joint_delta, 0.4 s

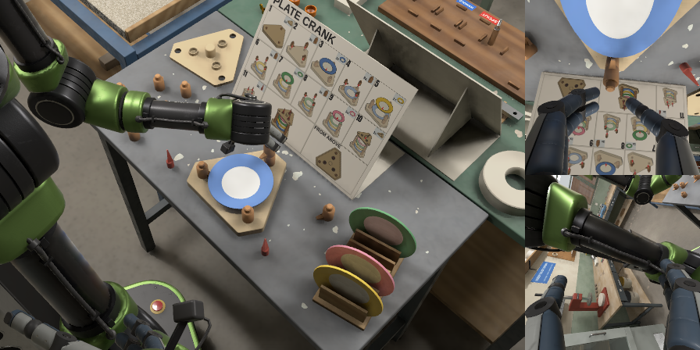R joints 57 9 128 20 115 -14, 122 -347 1420, -52 79 -32, 55 2 -84, 126, tips 0 -75 146, 12 74 147, -12 74 147. L joints -28 4 88 -46 -106 -35, 512 135 980, 45 18 -87, -39 92 -1, 36, tips 0 27 146, 12 -26 147, -12 -26 147. Torso joints 835. Base. Camera 228 -602 2019, 19 51 -84, 94 -35 0

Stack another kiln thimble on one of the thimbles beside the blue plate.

R500500500500500500500 L616461614519477335501t500501500i500499500m500499500 B500500500
